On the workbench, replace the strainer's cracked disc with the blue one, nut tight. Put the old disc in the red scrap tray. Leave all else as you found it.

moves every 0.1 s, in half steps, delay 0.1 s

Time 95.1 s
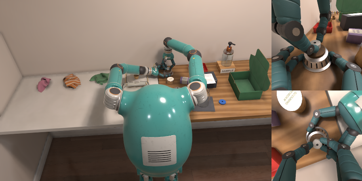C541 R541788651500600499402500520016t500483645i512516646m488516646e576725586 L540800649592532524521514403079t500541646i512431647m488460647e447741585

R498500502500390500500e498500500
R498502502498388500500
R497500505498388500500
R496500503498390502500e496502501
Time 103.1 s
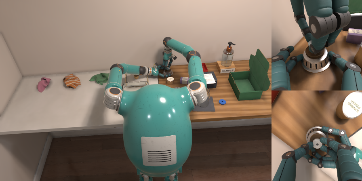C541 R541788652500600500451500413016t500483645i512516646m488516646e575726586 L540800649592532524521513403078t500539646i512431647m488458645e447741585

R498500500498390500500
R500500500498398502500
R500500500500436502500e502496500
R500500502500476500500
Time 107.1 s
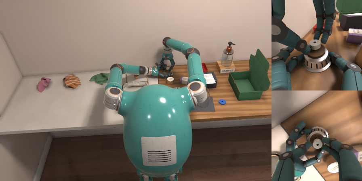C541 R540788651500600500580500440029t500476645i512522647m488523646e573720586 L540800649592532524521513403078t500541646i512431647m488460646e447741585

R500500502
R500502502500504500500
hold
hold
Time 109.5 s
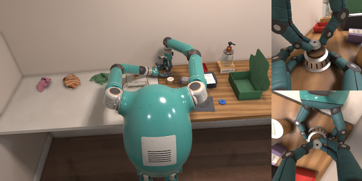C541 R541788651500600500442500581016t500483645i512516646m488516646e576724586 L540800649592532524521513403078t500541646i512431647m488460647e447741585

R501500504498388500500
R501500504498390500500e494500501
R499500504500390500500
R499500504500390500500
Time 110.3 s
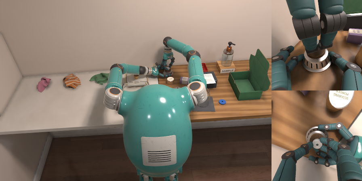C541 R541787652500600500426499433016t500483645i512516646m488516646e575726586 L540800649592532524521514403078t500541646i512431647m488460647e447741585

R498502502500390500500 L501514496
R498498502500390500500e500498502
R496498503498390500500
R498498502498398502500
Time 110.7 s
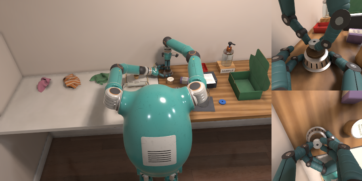C541 R541787652501600500500500400016t500483645i512516646m488516646e574726586 L540800649592532524521513403078t500541646i512431647m488460647e447741585

R498500500500436502500
R500500500500476500500 L502512498
R500500502
hold
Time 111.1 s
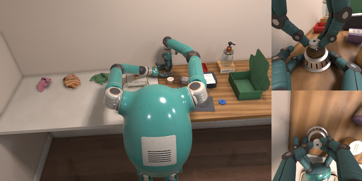C541 R540787652500600500529500404016t500483645i512516646m488516646e575727586 L540800649592532524521513403078t500541646i512431647m488460647e447741585

hold
R506484499
R516474498
R541494492500506500500e543486493
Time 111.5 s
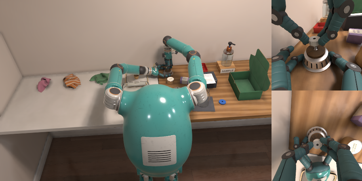C541 R542784652500600500529500404016t500483645i512516646m488516646e576725586 L540800649592532524521513403078t500541646i512431647m488460647e447741585

R563526486500514500500e565500488
R571540485500516500500e570510483
R567540486500514502500
R553538488498512502500
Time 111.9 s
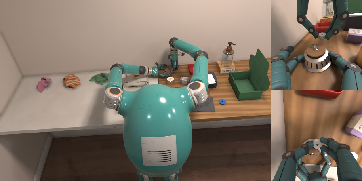C541 R556791648500600501519501402016t500483645i512516646m488516646e591726583 L540800649592532524521513403078t500541646i512431647m488460647e447741585

R537534492498510500500
R520530497
R508524499
R502512500
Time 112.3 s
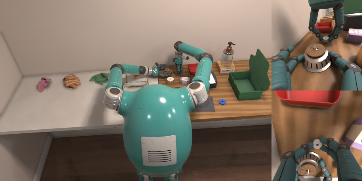C541 R561797647500600500514500401016t500483645i512516646m488516646e595729581 L540800649592532524521513403078t500541646i512431647m488460647e447741585

hold
hold
R500502500500502500500t500512495i500491497m500492498
R500500500500504500500t500504498i500497499m500497499
Rt500499500i500501500m500501500
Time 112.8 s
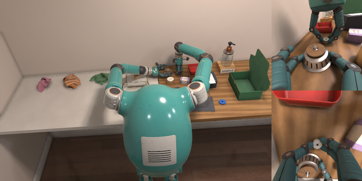C541 R561798647500600500513500401016t500483645i512516646m488517646e595730581 L540800649592532524521513403078t500541646i512431647m488460647e447741585

R500498502500502500500t500498500i500502500m500502500
R500488502500500500500t500497500i500503500m500503500
R498478502500498500500t500496500i500504500m500504500
R488466504500504500500t500488500i500513500m500512500
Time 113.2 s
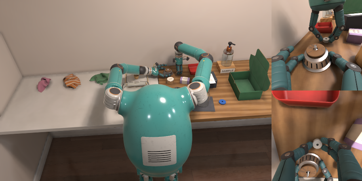C541 R561795647500600500513500401022t500480645i512519647m488519646e595728581 L540800649592532524521513403078t500541646i512431647m488460647e447741585

R475460508500516500500t500483501i500517500m500517500
R455466513500534500500
R442476515500550500500e446484514
R440482515502554498500
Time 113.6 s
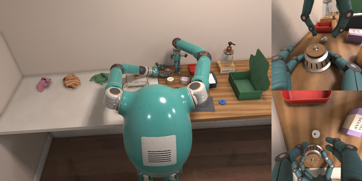C541 R554788649500600500494500400054t500464646i512535647m488535646e587725584 L540800649592532524521513403078t500541646i512431647m488460647e447741585

R444484515502550498500
R453502511500542500500i500501500
R465518509500532500500
R481528507500516500500
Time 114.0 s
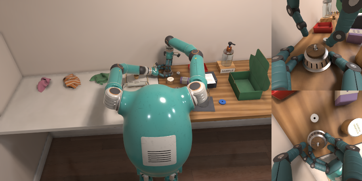C541 R542786651500600500460500408057t500462646i512537647m488537646e576726586 L540800649592532524521513403078t500541646i512431647m488460647e447741585

R494530503
R500524502
R500516502
R500508502
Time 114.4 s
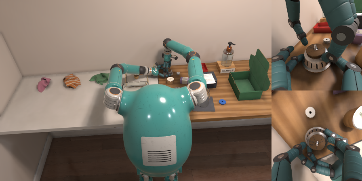C541 R541792652500600500456500410057t500462646i512537647m488537646e575728586 L540800649592532524521513403078t500541646i512431647m488460647e447741585

hold
R500502500
hold
Rt500504500i500496500m500496500
Rt500507500i500493500m500493500
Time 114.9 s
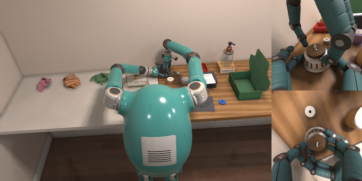C541 R541792652500600500456500410056t500463646i512536647m488536646e575729586 L540800649592532524521513403078t500541646i512431647m488460647e447741585

Rt500504499i500497500m500497500
Rt500503500i500497500m500498500
Rt500505500i500495500m500495500
hold
Rt500504500i500495500
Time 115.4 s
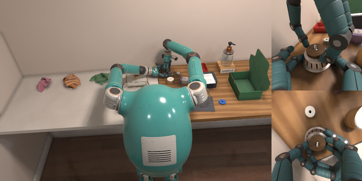C541 R541792652500600500456500410044t500470646i512530647m488530646e575729586 L540800649592532524521513403078t500541646i512431647m488460647e447741585

Ri500498500m500499500
Rt500506498i500496499m500497499
Rt500509497i500493498m500494498
R502498502m500494499
R500480502500502500500t500509498i500492498m500493499
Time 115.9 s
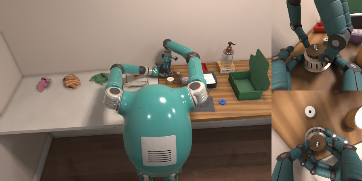C541 R541792652500600500456500410041t500471645i512529647m488529646e575729586 L540800649592532524521513403078t500541646i512431647m488460647e447741585

R502456500
R514434484500508500500e533454493
R529426465500518500500
R550448444500524500500
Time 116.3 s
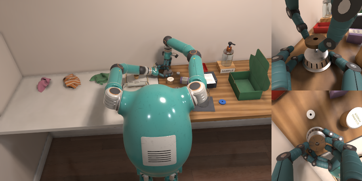C541 R543781649500600501452501412041t500471645i512529647m488529646e582720584 L540800649592532524521513403078t500541646i512431647m488460647e447741585

R563476426500528500500
R572494416498532500500
R575498412498534500500e608480441
R575502412498536500500e599480434
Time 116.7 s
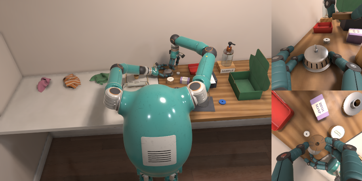C541 R557776632500600501433501425041t500471645i512529647m488529646e607715573 L540800649592532524521513403078t500541646i512431647m488460647e447741585

R579502419498536500500e587482432
R585504459498538500500
R589502511498538500500
R581502556498538500500
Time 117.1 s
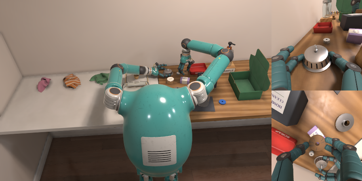C541 R574776620500600501415501447041t500471645i512529647m488529646e621713562 L540800649592532524521514403078t500541646i512431647m488460647e447741585

R568502587500538500500
R560502598500534500500
R556502599500532498500e442514547
R550504587500528498500
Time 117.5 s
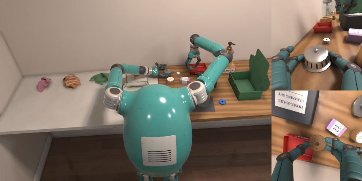C541 R590776638499600500404499472041t500471645i512529647m488529646e613716570 L540800649592532524521513403078t500541646i512431647m488460647e447741585

R539506573502520498500
R534514562502518498500
R528526550502516498500
R520538535502512498500
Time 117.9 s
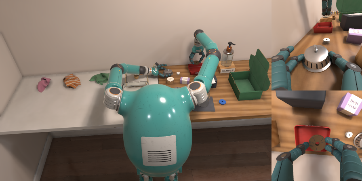C541 R599778652500600500401500489041t500471645i512529647m488529646e598722579 L540800649592532524521513403078t500541646i512431647m488460647e447741585

R509536519502508500500
R503526508
hold
R498504502
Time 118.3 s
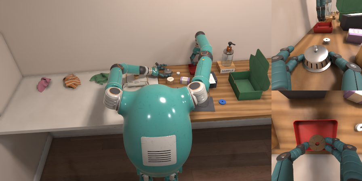C541 R601785656500600500400500494041t500471645i512529647m488529646e594727581 L540800649592532524521513403078t500541646i512431647m488460647e447741585

hold
hold
R503518493
R506538487
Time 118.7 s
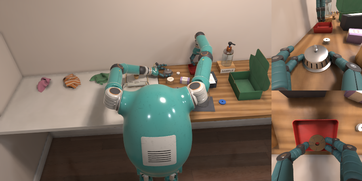C541 R600785656500600501400500494041t500471645i512529647m488529646e596727581 L540800649592532524521513403078t500541646i512431647m488460647e447741585

R506550489498500500500
R503550495
R500542500
R500528502
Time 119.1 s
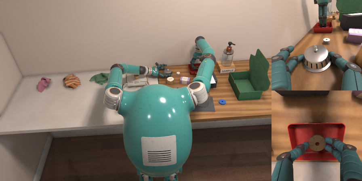C541 R601795654500600500400500494041t500471645i512529647m488529646e599732580 L540800649592532524521513403078t500541646i512431647m488460647e447741585

R500514500
hold
hold
hold
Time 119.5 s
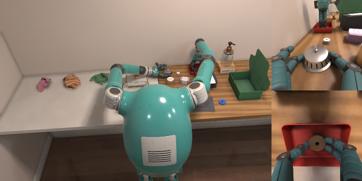C541 R601798654500600500400500494041t500471645i512529646m488528646e599732580 L540800649592532524521513403078t500541646i512431647m488460647e447741585

hold
R500502502500502498500t500505499i500496499m500497499
Rt500501500i500499500m500499500
R500500502500502500500t500498500i500502500m500501500
R500498502500502500500t500497500i500503500m500503500
R500480502500500500500t500497500i500504500m500504500
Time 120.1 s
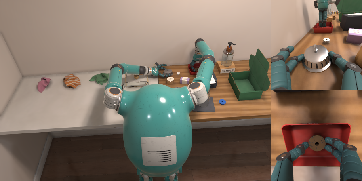C541 R601797654500600500400500495044t500469646i512530647m488529646e598732580 L540800649592532524521513403078t500541646i512431647m488460647e447741585

R502458500500496500500t500494500i500506500m500506500
R503432491e521454489
R507416481i500503500e535440478
R514422457m500502500
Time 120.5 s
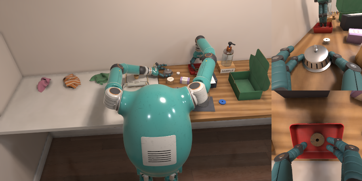C541 R602786652500600500400500494055t500464646i512536647m488535646e603723577 L540800649592532524521513403078t500541646i512431647m488460647e447741585

R518440434
R523460413
R527482399
R530496390
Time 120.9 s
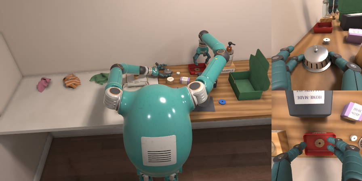C541 R606774636501600501400501494056t500463646i512536646m488536646e623715561 L540800649592532524521513403078t500541646i512431647m488460647e447741585

R530500390498500502500e573478406
R528502393
R528502391
R530502390
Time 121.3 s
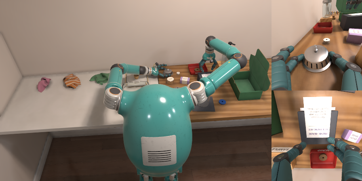C541 R612774612500600501400500494056t500463646i512536646m488536646e637711538 L540800649592532524521513403078t500541646i512431647m488460647e447741585

R530500392
R528500391498500502500
R528500391
R528502393e509496389 L501514496
